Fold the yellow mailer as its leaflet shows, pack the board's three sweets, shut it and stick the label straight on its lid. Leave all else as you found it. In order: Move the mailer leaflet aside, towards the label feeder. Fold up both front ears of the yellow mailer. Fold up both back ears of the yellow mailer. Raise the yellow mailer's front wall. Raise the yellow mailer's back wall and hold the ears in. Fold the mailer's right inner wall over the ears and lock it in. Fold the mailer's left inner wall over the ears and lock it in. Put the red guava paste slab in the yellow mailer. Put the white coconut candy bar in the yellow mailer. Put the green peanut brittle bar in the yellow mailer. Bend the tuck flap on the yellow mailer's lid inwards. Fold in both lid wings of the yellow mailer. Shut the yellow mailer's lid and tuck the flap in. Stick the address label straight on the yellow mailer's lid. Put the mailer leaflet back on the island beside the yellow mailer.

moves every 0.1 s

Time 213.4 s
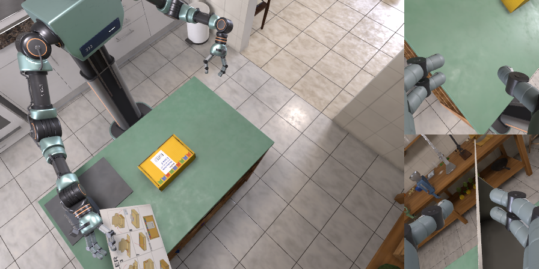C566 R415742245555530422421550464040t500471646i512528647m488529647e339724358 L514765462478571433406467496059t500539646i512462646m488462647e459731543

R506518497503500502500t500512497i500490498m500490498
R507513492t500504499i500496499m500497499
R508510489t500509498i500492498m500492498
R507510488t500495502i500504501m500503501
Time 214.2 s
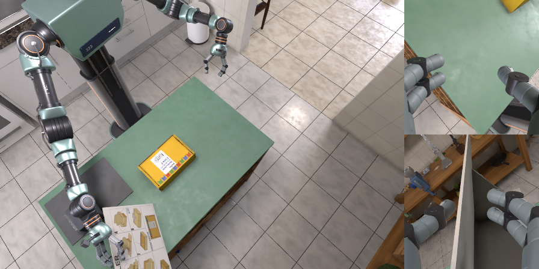C566 R421752238555532423421550465036t500473646i512525647m488526646e357716354 L514765462478571433406467496059t500539646i512462646m488462647e459731544

hold
hold
hold
Rt500505500i500496500m500496500
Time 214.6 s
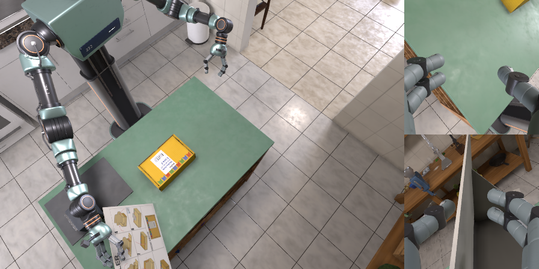C566 R421751238555532423421550465036t500473646i512526647m488526646e357716354 L514765462478571433406467496059t500539646i512462646m488462647e459731544

Rt500506500i500495500m500495500
Ri500495500
Rt500506500i500495500m500495500
Rt500506500i500495500m500495500
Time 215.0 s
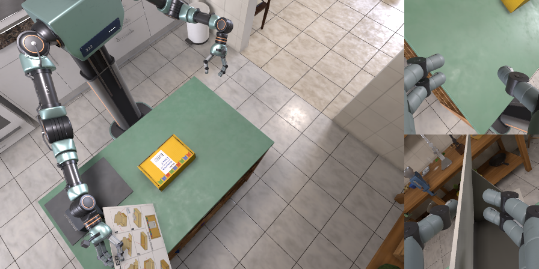C566 R421751237555532423421550465023t500480646i512520647m488520646e357716354 L514765462478571433406467496059t500539646i512462646m488462647e459731544

Rt500506500i500495500
Rt500503500i500495500m500495500
Rt500500499i500495500m500495500
Ri500495500m500495500
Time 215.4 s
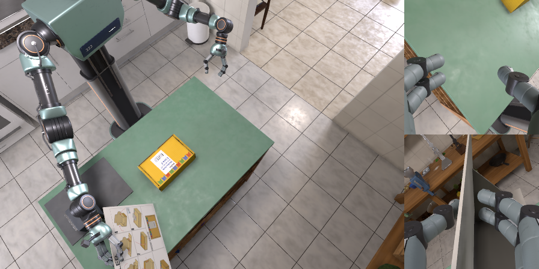C566 R421751238555532423421550465015t500482646i512514647m488515647e357716354 L514765462478571433406467496059t500539646i512462646m488462647e459731544

Ri500495500m500495500
Ri500495500m500495500
Ri500495500m500495500
Ri500495500m500495500
Ri500495500m500495500
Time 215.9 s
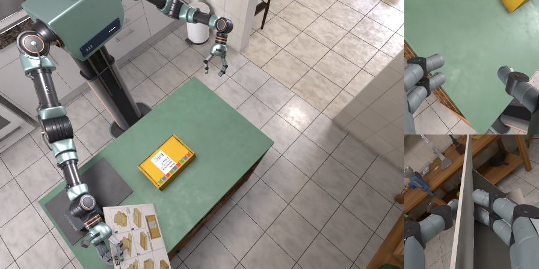C566 R421751238555532423421550465010t500481645i512508647m488508647e357716354 L514765462478571433406467496059t500539646i512462646m488462647e459731544

Rt500503499i500498499m500498499
Rt500513495i500492495m500492495
Rt500524489i500484491m500484491
Rt500530483i500479487m500479488
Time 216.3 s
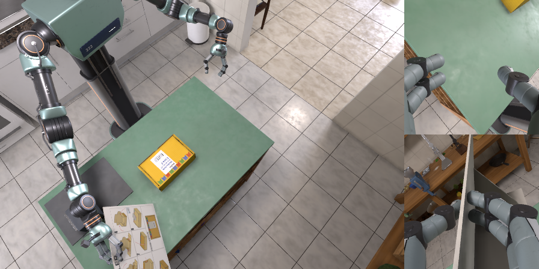C566 R421751238555532423421550465000t500486644i512502644m488502643e357716354 L514765462478571433406467496059t500539646i512462646m488462647e459731544

Ri500481489m500483490
Rt500527484i500480489m500483490
hold
hold
R499494501503500493500
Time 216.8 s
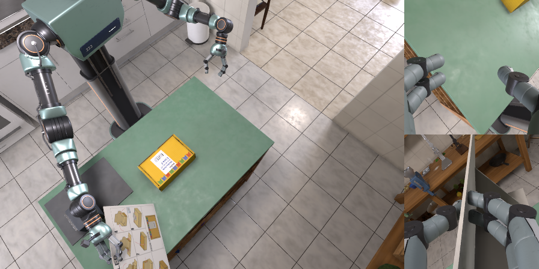C566 R421751238555532423421550465000t500487643i512502644m488501643e357716354 L514765462478571433406467496059t500539646i512462646m488462647e459731544

R498486501506500486500
R498470500507500483500
R498456501506500485500
R498446503504500491500i500483490m500479489
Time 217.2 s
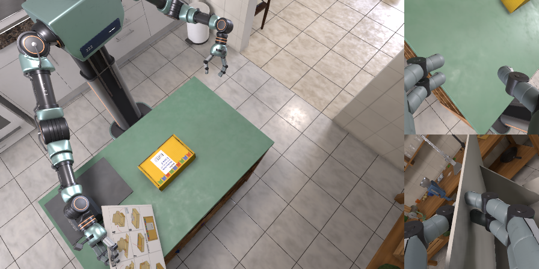C566 R421742237561528425432567470000t500487643i512500643m488503644e353716353 L514765462478571433406467496059t500539646i512462646m488462647e459731544

R500448506
R507460514500496499500
R515478524500492499500
R519486529500490499500
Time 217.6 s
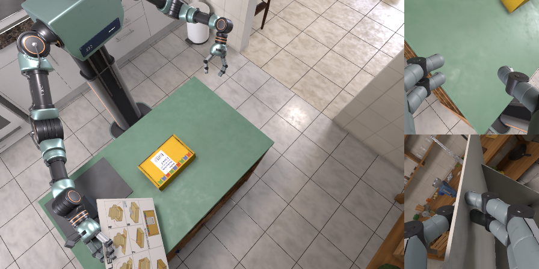C566 R424727242565528429435569467000t500487643i512500643m488503644e347717353 L514765462478571433406467496059t500539646i512462646m488462647e459731544

R519488529500490499500
R517491529500490499500
R516495530500490499500
R516497530500490499500
